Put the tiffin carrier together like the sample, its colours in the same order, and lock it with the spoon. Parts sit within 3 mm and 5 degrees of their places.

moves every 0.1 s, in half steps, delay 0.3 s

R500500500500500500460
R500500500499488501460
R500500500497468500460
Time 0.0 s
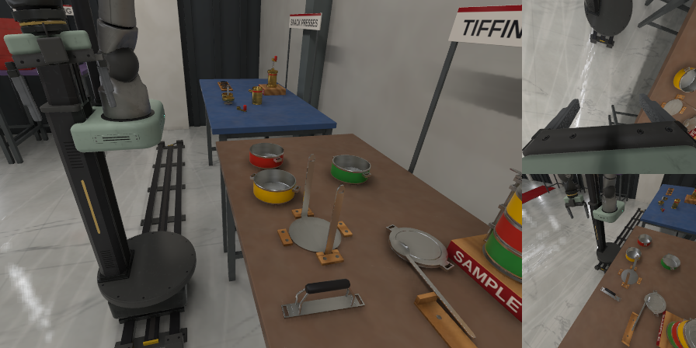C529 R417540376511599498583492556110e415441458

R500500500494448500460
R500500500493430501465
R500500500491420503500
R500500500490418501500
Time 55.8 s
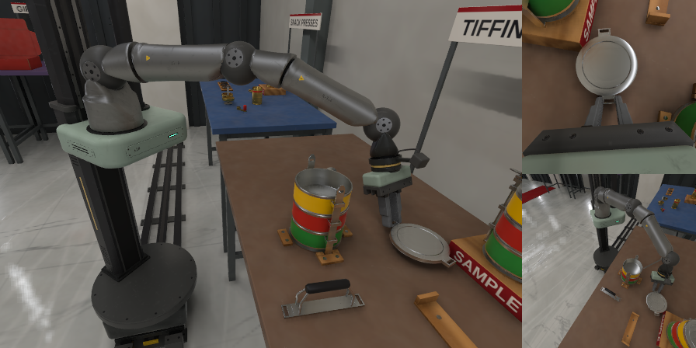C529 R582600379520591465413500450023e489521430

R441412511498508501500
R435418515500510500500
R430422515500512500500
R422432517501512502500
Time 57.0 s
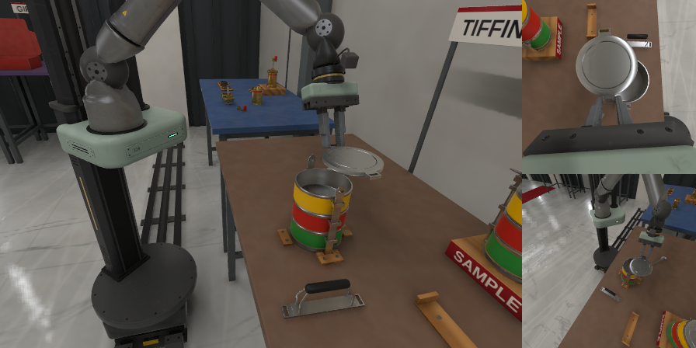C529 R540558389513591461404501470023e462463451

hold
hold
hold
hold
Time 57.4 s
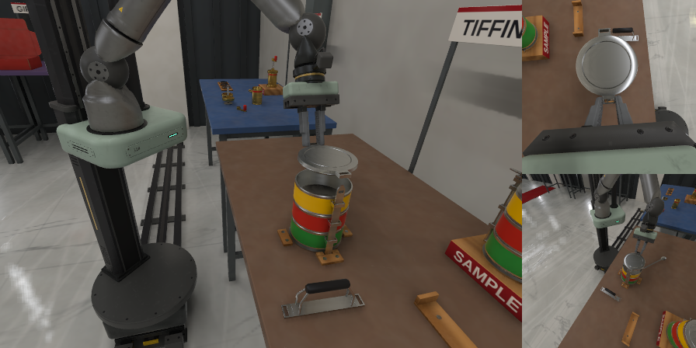C529 R531558390511592461403501475023e458459454

R500502500
R502506499
R502512499
R502516499
R500520500
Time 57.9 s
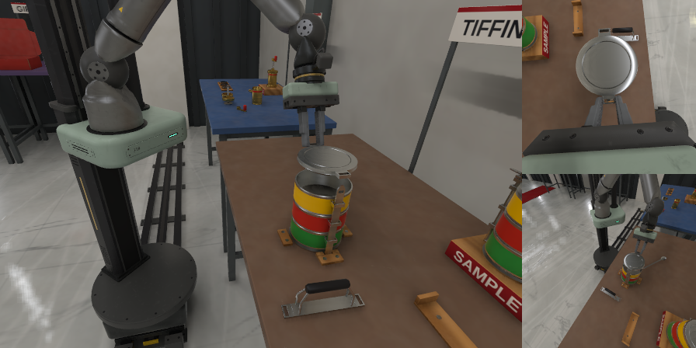C529 R531559390511592461403501475023e458459454

R500524500
R500526500
R500526500
R498524501
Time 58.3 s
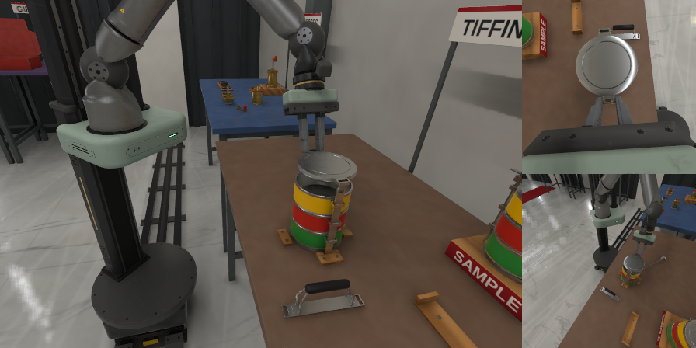C529 R532563390511592461403501475023e460461454

R500522500
R500516500
R500508500
R500504500
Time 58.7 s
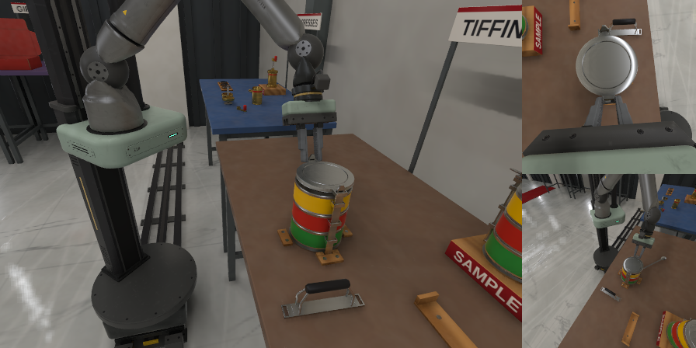C529 R532568390511592461403501475023e462463454

R500502500500500500513
R500502500500500500500
R500500500
hold
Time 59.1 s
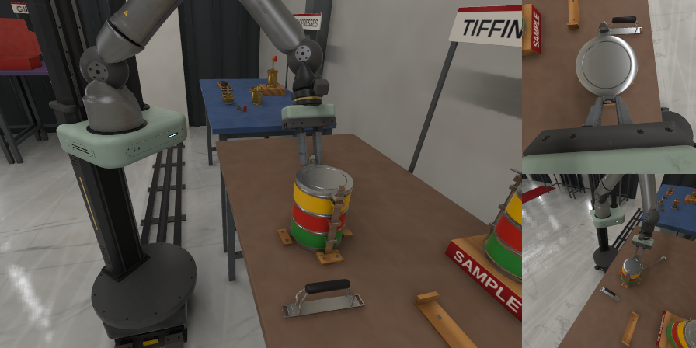C529 R532570390510591461403500475025e463464454

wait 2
R500490500
R500478500
R500464496500496500500
R500454488499492503504
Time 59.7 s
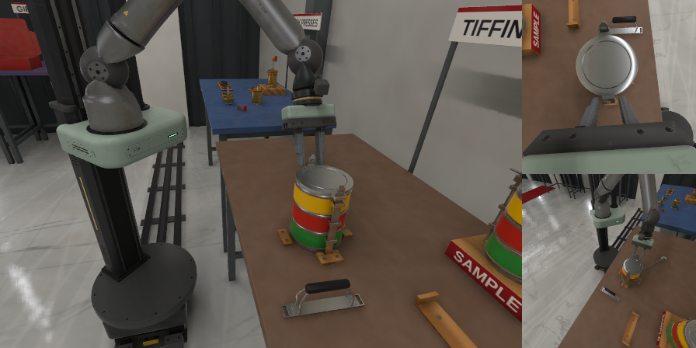C529 R532570390510591461403500475036e463464454

R499454478499486505500
R498460469499478510500
R499474459498472513500
R498490453498468513500
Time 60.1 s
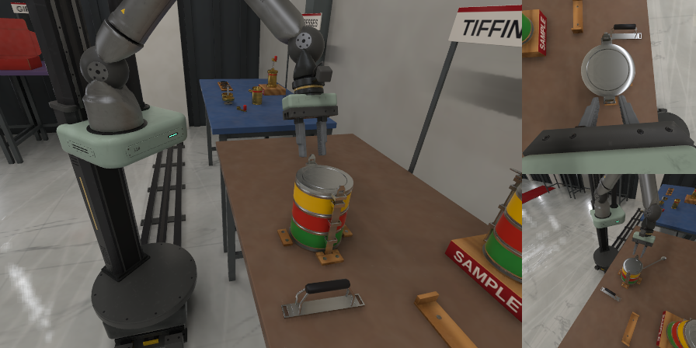C529 R532563389511591461404500472039e460461453

R499500450498466513500
R499500450498466513500
R499502450495464512500
R497502451495464512500
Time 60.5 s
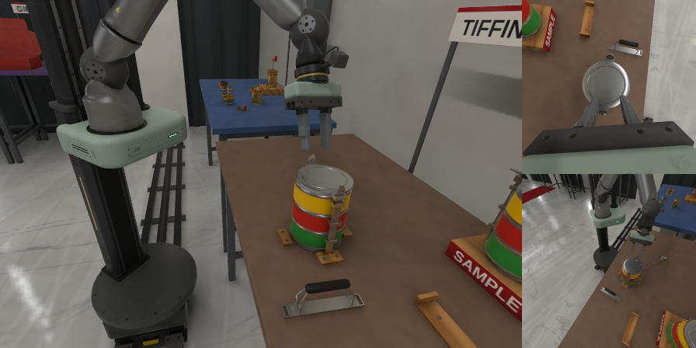C529 R531557381511592462412491453040e458459445

R499500450498466513500
R499502450498466513500
R497504451498466513500
R499502450495464512500
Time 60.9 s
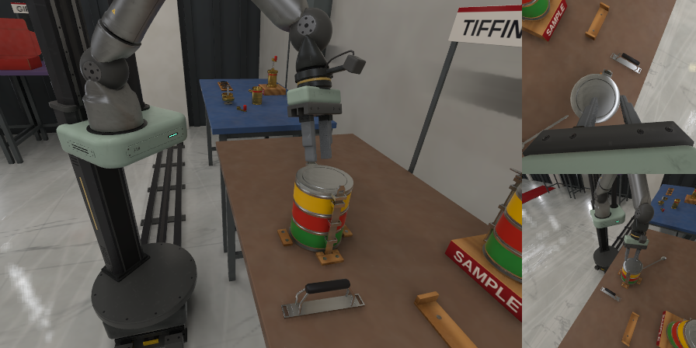C529 R531557369512592463429482431040e458460436

R499502450495464512500
R499506450497466511500
R499518450497466511500
R499530450497464511500
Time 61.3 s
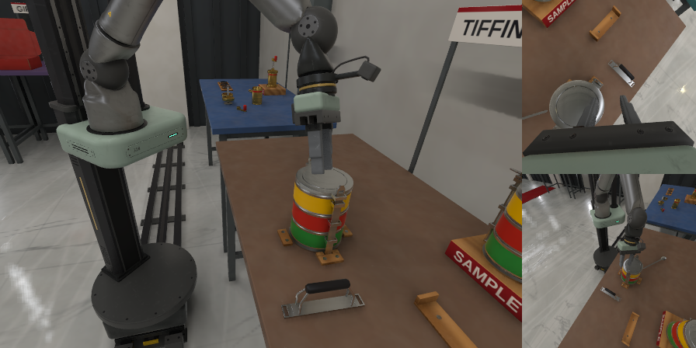C529 R530558358513593465453474416040e457462426

R499544450495464512500
R498554448495466512500
R498562453497466511500
R497562455498468508500
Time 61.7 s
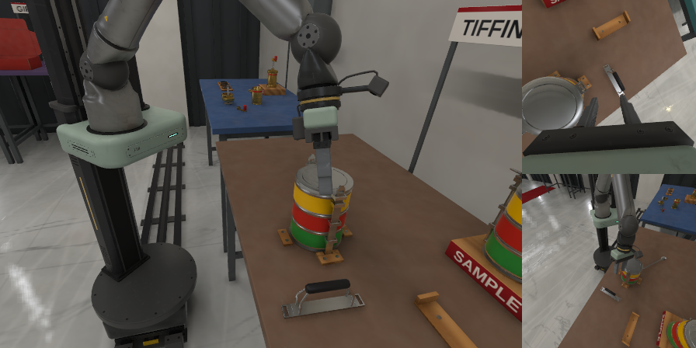C529 R530562347514593466480469407040e457467416

R498552464497474506500
R499538475497482506500
R501522486499490503500
R500510493500494500500
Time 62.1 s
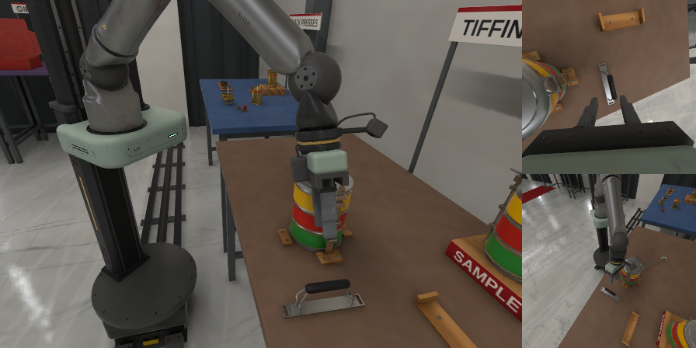C529 R529575336515594468507467406040e459476404

hold
hold
hold
hold
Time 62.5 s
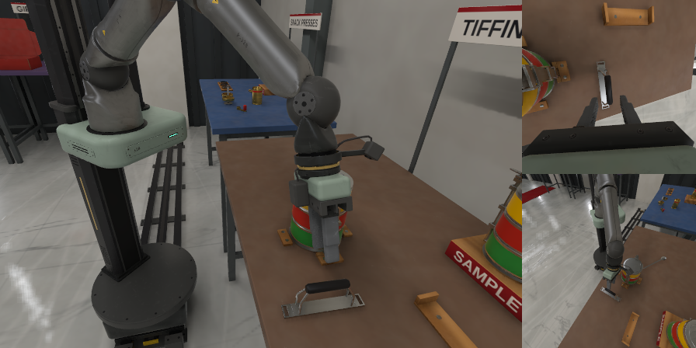C529 R529580332515594468517466408040e459480400

R501508497
R503518494
R506532490
R508542486
R509550483
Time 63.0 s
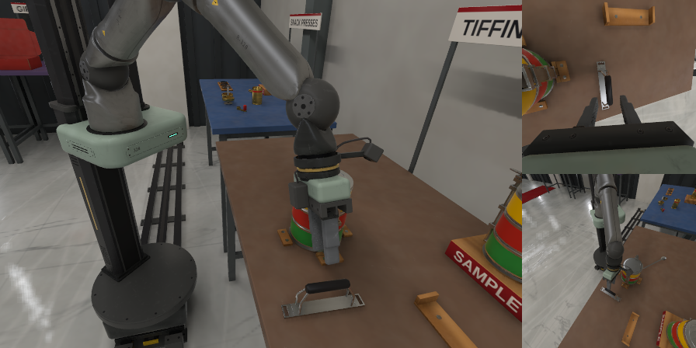C529 R529582332515594468518466408040e459481400

R509550483
R506540487
R504528491
R501514495498500501500
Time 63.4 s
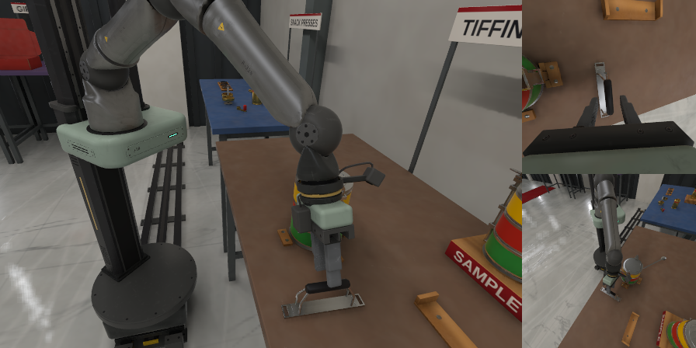C529 R531591329515594469518466408040e462488397

R501506497
hold
R500500500
R500500500500500500460
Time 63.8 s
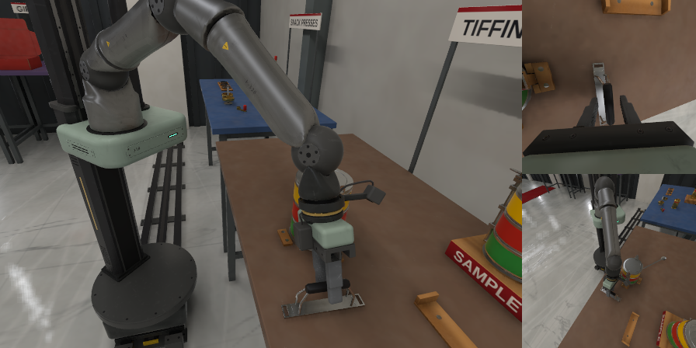C529 R532597327515594468518466408040e464494395

hold
hold
hold
hold
hold
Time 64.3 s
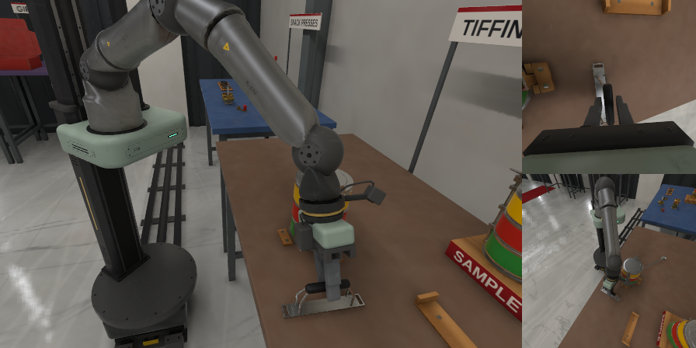C529 R532597327515594468518466408015e464494395

R500492500
R501480502
R501460506500494500500
R503440512500488500500
R502420520500482500500
R502406527500474500500
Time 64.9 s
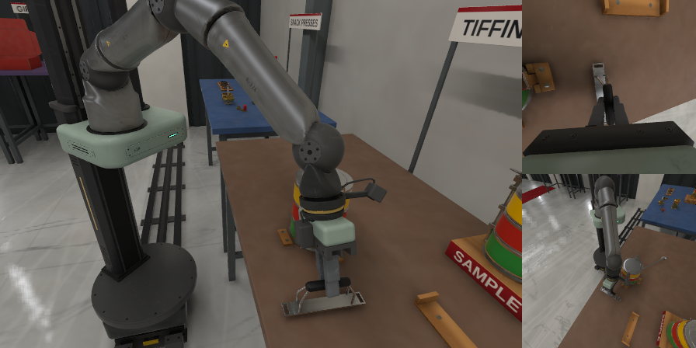C529 R532595327515594468518466408015e464493395

R503400533502468499500
R505400536503464501500
R505404536501462502500
R505410536500462500500
